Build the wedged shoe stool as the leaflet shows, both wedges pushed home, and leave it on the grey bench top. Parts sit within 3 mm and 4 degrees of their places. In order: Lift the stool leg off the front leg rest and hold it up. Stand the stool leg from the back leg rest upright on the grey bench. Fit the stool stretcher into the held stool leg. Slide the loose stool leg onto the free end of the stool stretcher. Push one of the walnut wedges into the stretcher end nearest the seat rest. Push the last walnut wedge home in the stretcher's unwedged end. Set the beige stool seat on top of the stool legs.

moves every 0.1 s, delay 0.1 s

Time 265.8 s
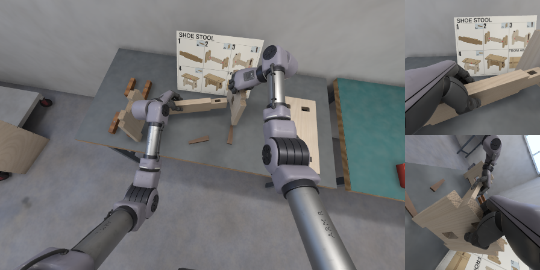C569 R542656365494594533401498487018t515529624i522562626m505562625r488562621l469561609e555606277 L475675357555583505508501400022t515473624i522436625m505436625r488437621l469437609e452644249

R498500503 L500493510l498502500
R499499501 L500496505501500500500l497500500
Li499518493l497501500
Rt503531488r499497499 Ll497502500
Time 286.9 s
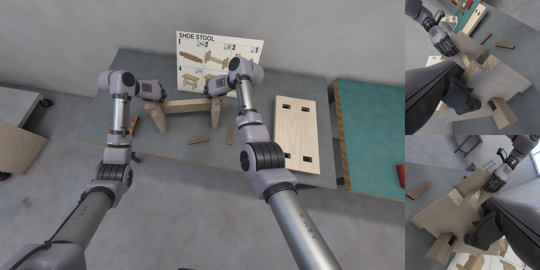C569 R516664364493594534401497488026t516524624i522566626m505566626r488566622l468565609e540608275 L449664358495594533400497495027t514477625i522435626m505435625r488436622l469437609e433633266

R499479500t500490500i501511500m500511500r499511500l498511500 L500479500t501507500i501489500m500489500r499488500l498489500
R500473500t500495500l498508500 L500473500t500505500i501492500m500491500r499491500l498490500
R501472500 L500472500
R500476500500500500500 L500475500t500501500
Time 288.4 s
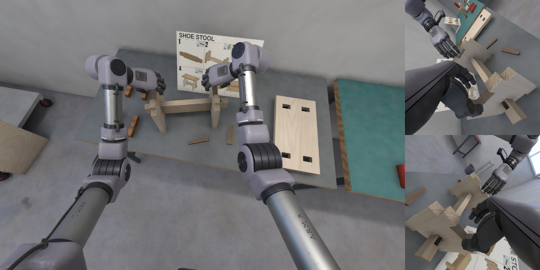C569 R515648363493594534401497488048t515515624i523579626m505578626r486579622l465579610e539608274 L449648358495594533400497495048t515485624i523422625m505422625r486422622l465421609e432630270

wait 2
Lt500502501i500496501m500498500
Lt500510502i501488502m500492501r501510498l501505500
Lt500519500i502482501m500482501r502531480l505524493
Lt500523498i502478498m500477500r502536459l508540473
Lt500517497m500480499r501525450l506534457
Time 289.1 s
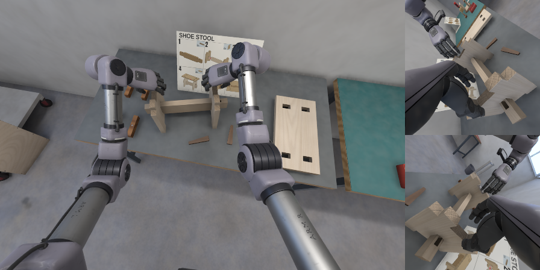C569 R515648363493594534401497488048t515515624i523579626m505578626r486579622l465579610e539608274 L449648358495594532400497495068t515495626i524410627m505414626r488435617l467429608e432630270

Lr500509468l503516460
Lr500502488l500503479
Li500499500r500500495l500499492
Ll500499497
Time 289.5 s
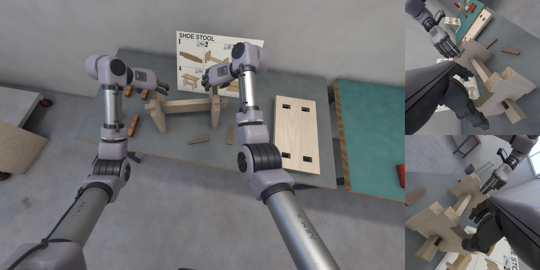C569 R515648363493594534401497488048t515515624i523579626m505578626r486579622l465579610e539608274 L449648358495594533400497495096t515512623i526395625m505394626r489461570l473463563e432630270

hold
Rt499496501i500505501m500503500r500497499 Ll500500499
Rt499487501i501512501m500511501r501483492l502492499
Rt500479500i502521500m500520501r502467474l506469488
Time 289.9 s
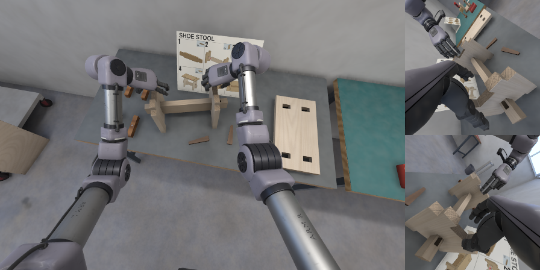C569 R515648363493594534401497488050t515514624i523580626m505579626r486578621l465579610e539608274 L449648358495594532400497495096t515512623i526396625m505394625r489460566l473462560e432630270

Rt500478498i502520498m500523500r502467456l508459466
Rm500517499r501479458l505471457
Rt500493498i501506498l501490464
hold
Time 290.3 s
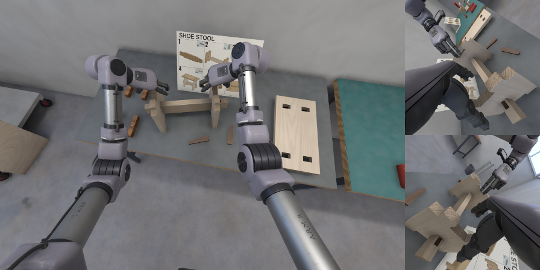C569 R515648363493594534401497488096t515490624i526603625m505603626r489540579l473537578e539608274 L449648358495594532400497495096t515512623i526396625m505394625r489460566l473462560e432630270

Rr500500495l500500493
Rr500501496l500500498
Rt500508502i500498501m500498500 L500500499500499500500t500493502i500502501m500502500
R501499499498501502500t500511502i499495501m500495500 L499499497500497500500t500489502i499506501m500506500
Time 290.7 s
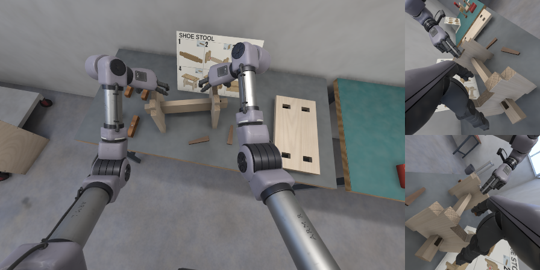C569 R515648363493594534401497488096t515488623i526604625m505606626r489539567l473537560e539608274 L449648358495594532400497495096t515512623i526396625m505394625r489460566l473462560e432630270

R503497498496502503500t500513501i499491500m500491499 L498499494499494499500t500487501i499509500m500509500
R505495497494503505500t500512500i499490500m500490500 L497497490498489499500t500488500i499510500m500511500
R506493496492504507500t500510500i499491499m500489500 L497497487498486498500t500491500i499509500m500511500
R507491495490504508500t500510500i499491500m500489500 L496495484498483498500t500491500i499510500m500511500
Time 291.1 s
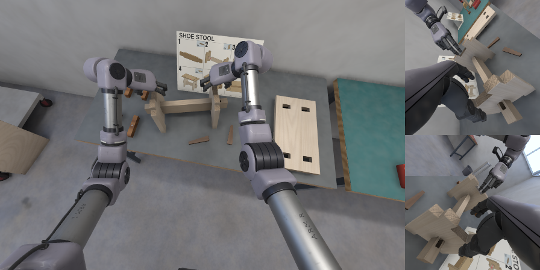C569 R516647362490595530401492491078t515502625i525594626m505597625r489540566l473537560e540608275 L448648355493595531401497486079t515498625i525406626m505403625r489460566l473462560e431632267

R508490495489505508500t500510500i499490500m500489500 L495494481498481498500t500493500i499510500m500511500
R508490495488505509500t500511500i499490500m500489500 L495493480498481497500i499509500m500511500
R508491494488505509500t500511500i499489500m500489500 L494493478499481497500t500496500i500503500m500505500
R508490494488505509500t500509500i499489500m500489500 L493493478499481497500i500504500m500505500
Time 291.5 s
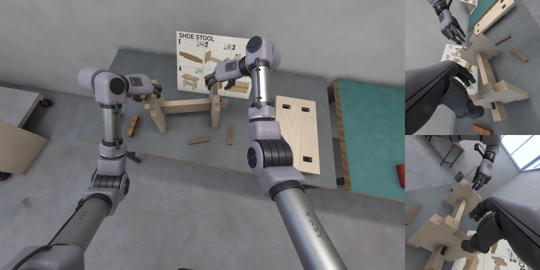C569 R519643360480597516402480499053t515515625i524582626m505583625r489540566l473537560e546606276 L446645348489596526408500461057t515489625i524418626m505417626r489460566l473462560e429638259

R508491494489505509500t500502500i500495500m500495500 L493493478499481497500t500497500
R508491495489505509500t500502500i500495500m500495500 L493494478499481497500t500500499i500501500m500501500
R508492495489504509500t500502499i500497499m500498499 L492495478499481496500t500493499i500504499m500504499r500500499l500500499
R508492494488504509500t500499500i500499500m500499500 L492498478499481496500t500499500i500501500m500501500r500499500l500500499
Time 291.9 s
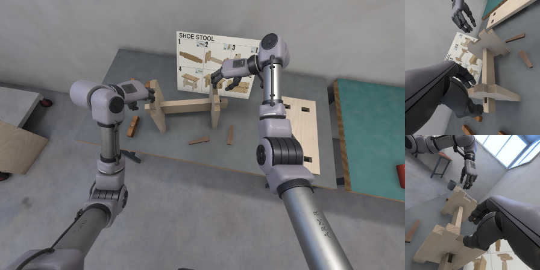C569 R522639357468595502406468511037t515521625i523573626m505574625r489540566l473537560e552605277 L443642338487597522422504438050t515486624i523421626m505421626r489460566l473462560e428643250

R508492495488505509500t500499500i500499500 L491500479499481497500r500500501l500500501
R508492495489505509500t500506499i500497499m500497499r500500499l500500499 L492503479499481497500t500501500i500499500r500500501l500500501
R508492495489504509500t500501500i500499500m500498500l500500499 L491505480499481496500
R508492494489504509500t500504500i500498500m500498500 L491509480499481496500
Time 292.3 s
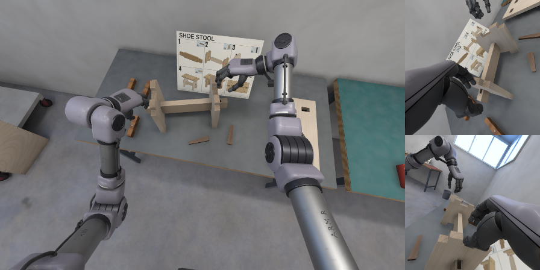C569 R525636354456589489412459523033t515523624i523570625m505572625r489540566l473538560e557604278 L439642329487598517442507419047t515484624i523422626m505422625r489460566l473463560e427647241

R508492495489504509500t500498501i500502501l500500501 L490513481498481496500
R508493495488504508500i500501500r500500501l500500501 L491516482498481496500
R508492496488504508500t500498500 L491519482498481496500
R508491495488504509500 L491522482498481497500
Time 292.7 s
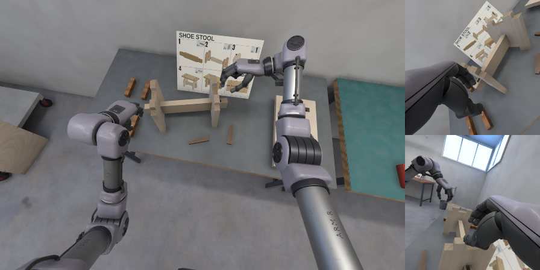C569 R527632352445580478419453535031t515524625i523570625m505570625r489540566l473537560e562604277 L436647321489599512467508406046t515484624i523422625m505422625r489460566l473462560e429650230

R508492495489504509500 L491525482498481497500
R508493496489504509500 L492526483498482497500
R507493496489504509500 L492528483498482497500
R508494496488504509500 L492529483498481496500
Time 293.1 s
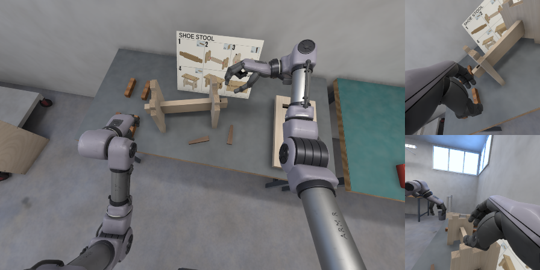C569 R530628349434568469427450547032t515523624i523570625m505570625r489540566l473538560e566605276 L432657313492599507494506400046t515484624i523422625m505422625r489460566l473462560e433652218

R508494496488503509500 L492531482498481496500
R508493497488503509500 L492530482498481497500
R508493497489503509500 L493529482498481498500
R508494497489503508500 L494528482498482497500
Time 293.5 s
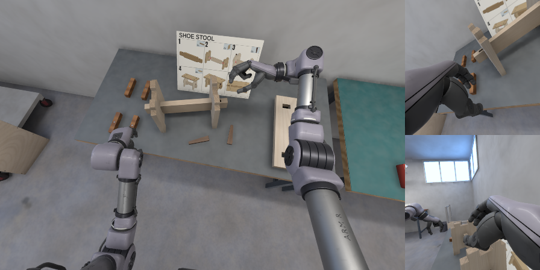C569 R533625348424554463436451559032t515523624i523570625m505570625r489540566l473538560e570606275 L429669306497600502522503402046t515484624i523422625m505422625r489460566l473462560e437652206

R507495497491502507500 L495524484499485498500
R504496498493502506500 L496518488500489499500
R503498499495501504500 L498511492500493499500
L499505496
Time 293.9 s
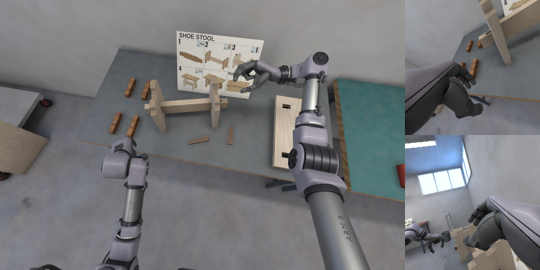C569 R536622346418540459443453567032t515523624i523570625m505570625r489540566l473538560e573609273 L427679299500600500543500409046t515484624i523422625m505422625r489460566l473462560e440651198

hold
hold
L500501500
B501498499
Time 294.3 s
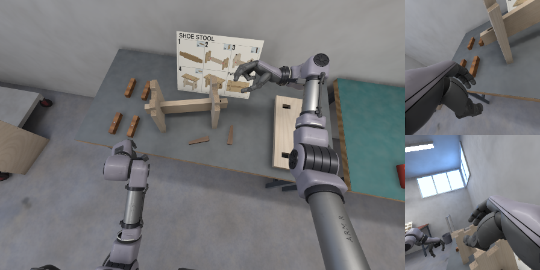C569 R536621346418538458444454568032t515523624i523570625m505570625r489540566l473538560e574608273 L427680298500600500545500411046t515484624i523422625m505422625r489460566l473462560e441651197

B505491493
B511478482
L503500501 B517463471
B521452463
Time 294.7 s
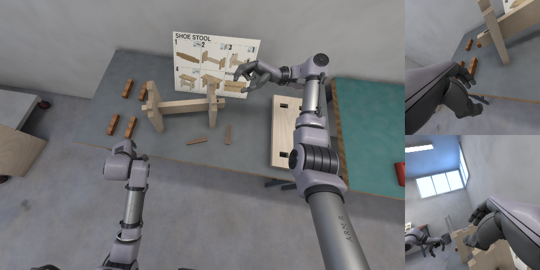C569 R535622346417538458444453568032t515523624i523570625m505570625r489540566l473538560e574608273 L426680298500600500545500411046t515484624i523422625m505422625r489460566l473462560e441651197

B524445458
B524445457
B523449460
B520458466
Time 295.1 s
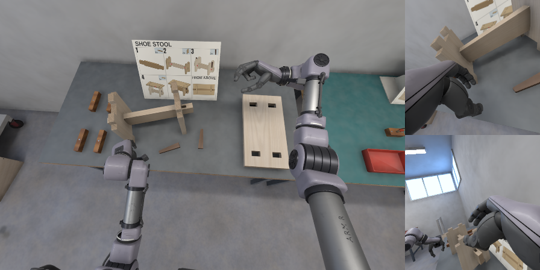C569 R536621346418539459444454568032t515523624i523570625m505570625r489540566l473538560e573609273 L427680298500600500545500411046t515484624i523422625m505422625r489460566l473462560e440651197

B515469475
B508482486
hold
hold
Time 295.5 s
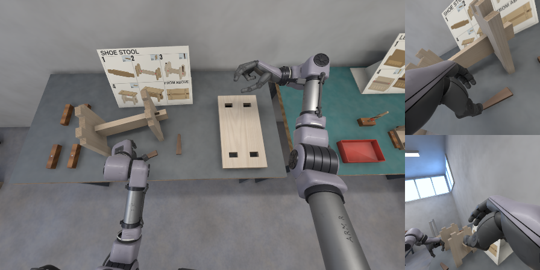C569 R536621346418539459444454568032t515523624i523570625m505570625r489540566l473538560e573609272 L427680299500600500545500411046t515484624i523422625m505422625r489460566l473462560e440651197

hold
hold
hold
hold
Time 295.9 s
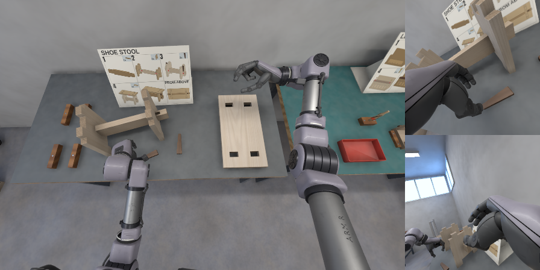C569 R536622346418538458444454568032t515523624i523570625m505570625r489540566l473538560e574609273 L426680298500600500545500411046t515484624i523422625m505422625r489460566l473462560e440651197

hold
hold
hold
R500502500 L500502500
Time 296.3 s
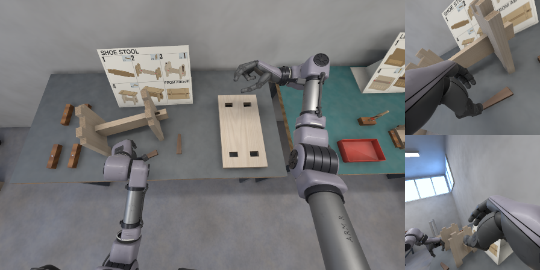C569 R536622346418538458444454568032t515523624i523570625m505570625r489540566l473538560e574608273 L426680298500600500545500411046t515484624i523422625m505422625r489460566l473462560e440651197

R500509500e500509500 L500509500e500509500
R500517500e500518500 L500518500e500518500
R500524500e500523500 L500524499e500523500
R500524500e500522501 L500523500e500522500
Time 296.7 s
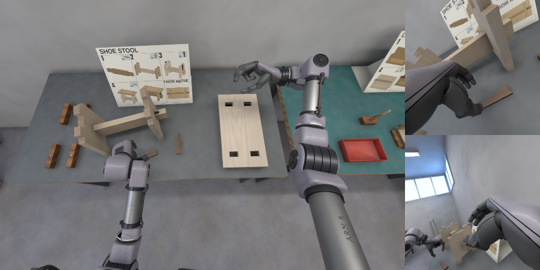C569 R536622346418538458444454568032t515523624i523570625m505570625r489540566l473538560e574608273 L427681298500600500545500411046t515484624i523422625m505422625r489460566l473462560e440651197

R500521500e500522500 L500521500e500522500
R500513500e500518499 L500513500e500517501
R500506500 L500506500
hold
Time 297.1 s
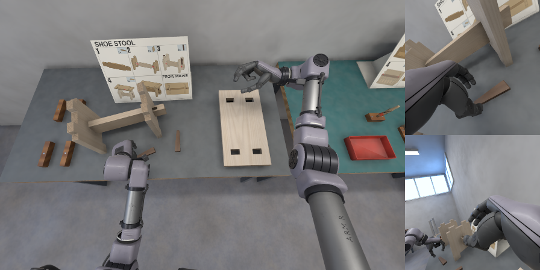C569 R536622346418538458444454568032t515523624i523570625m505570625r489540566l473538560e574608273 L426680298500600500545500411046t515484624i523422625m505422625r489460566l473462560e440651197

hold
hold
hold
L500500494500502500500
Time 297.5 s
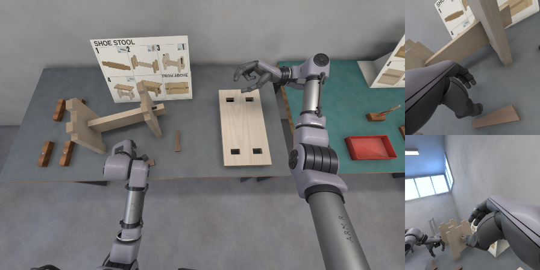C569 R536622346418538458444454568032t515523624i523570625m505570625r489540566l473538560e574608273 L427680298500600500545500411046t515484624i523422625m505422625r489460566l473462560e440651197

L500500487500505500500
L500500478500508500500
L500499473500510500500
L500499476500509500500
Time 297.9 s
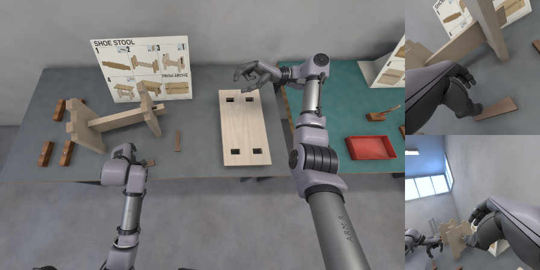C569 R536622346418538458444454568032t515523624i523570625m505570625r489540566l473538560e574608273 L427680293500600500539500408046t515484624i523422625m505422625r489460566l473462560e438650191

L501500482500507500500
L501500491500504500500
hold
hold
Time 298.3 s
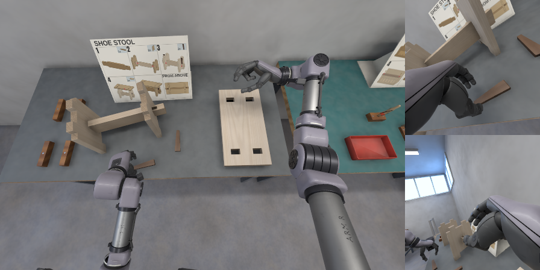C569 R536622346418538458444454568032t515523624i523570625m505570625r489540566l473538560e574608273 L427680286500600500529500404046t515484624i523422625m505422625r489460566l473462560e435647182

hold
L500504500t500497500i500503500m500504500
L500509500t500495500i500505500m500505500
L500515500m500505500
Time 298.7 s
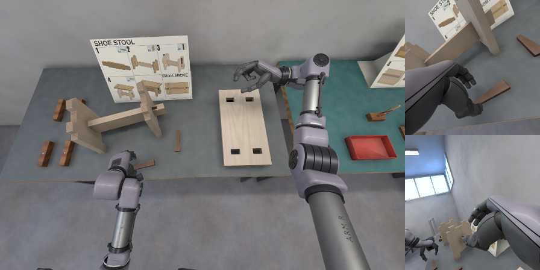C569 R536622346418538458444454568032t515523624i523570625m505570625r489540566l473538560e574608273 L427681286500600500529500404046t515483624i523423625m505423626r489460566l473462560e435647182

L500519500t500496500i500505500m500505500
L500519500t500497500i500505500m500505500
L500517500t500497500i500505500m500505500
L500513500t500497500i500505500m500505500
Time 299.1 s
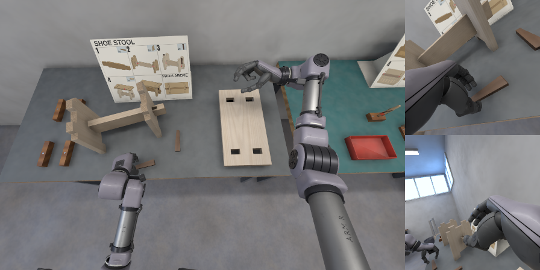C569 R536622346418538458444454568032t515523624i523570625m505570625r489540566l473538560e574608273 L427687286500600500529500404034t515478624i523429625m505430626r489460566l473462560e435646181

L500508500t500497500i500505500m500505500
Lt500497500i500505500m500506500
L500501500t500496500i500505500m500506500
Lt500496500i500505500m500506500
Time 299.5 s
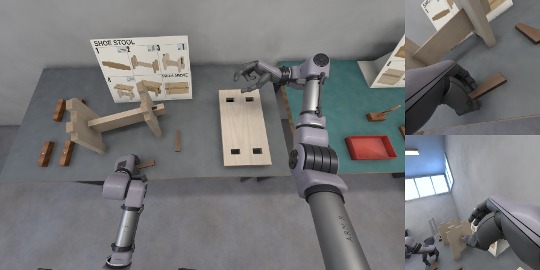C569 R536622346418538458444454568032t515523624i523570625m505570625r489540566l473538560e574608273 L427691286500600500529500404024t515475624i522435625m505436626r489460566l473462560e435646181

Lt500496500i500505500m500506500
Lt500496500i500505500m500506500
Lt500501500i499505500m500501499
Lt500496499i500502499m500502498r500500499l500500499
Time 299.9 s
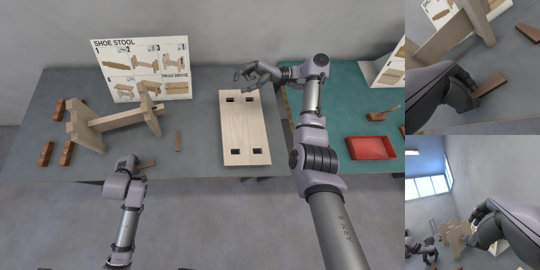C569 R536622346418538458444454568032t515523624i523570625m505570625r489540566l473538560e574608273 L427691286500600500529500404015t515472624i522441626m505443626r489460566l473462560e435646181

Lt501489497i500504498m500505497r500500497l500500498
Lt502481495i500506497m500507497l500500497
Li499507497m500508497r500500497
Lt501483495i499508497r500500497l500500498
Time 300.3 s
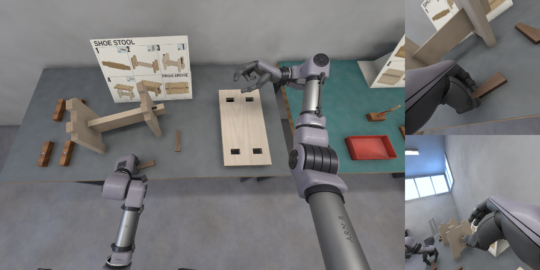C569 R536622346418538458444454568032t515523624i523570625m505570625r489540566l473538560e574608273 L427691286500600500529500404013t515471624i521442625m505443625r489460564l473462558e435646181

Li499509497m500509496r500500497l500500498
L500499500500500501500r500500497l500500498
L500496500r500500497l500500498
L501491500500500500500
